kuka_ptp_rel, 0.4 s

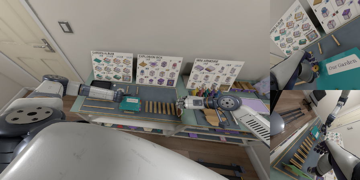R joints 40 60 -57 111 91 -55 -77, 468 -189 222, 35 7 -93, -25 97 -2, 60, tips 15 9 125, 21 84 125, 4 84 125, -12 85 122, -27 87 109. L joints 48 53 -95 107 11 -69 108, 463 275 68, 0 0 -100, -89 -45 0, 18, tips 15 -30 124, 23 -62 125, 6 -64 125, -10 -43 56, -22 -42 51. Torso joints 820. Base. Head 21 55. Camera 117 26 770, 54 20 -82, 36 -93 0

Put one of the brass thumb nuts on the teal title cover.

R: PTP_REL {A1 0.03, A2 -0.01, A3 0.02, A4 -0.05, A5 0.07, A6 -0.04, A7 -0.04}
R: GRIP(59.3)
L: PTP_REL {A1 12.02, A2 6.65, A3 -13.83, A4 -5.32, A5 4.78, A6 41.16, A7 -37.23}
L: GRIP(3.2)
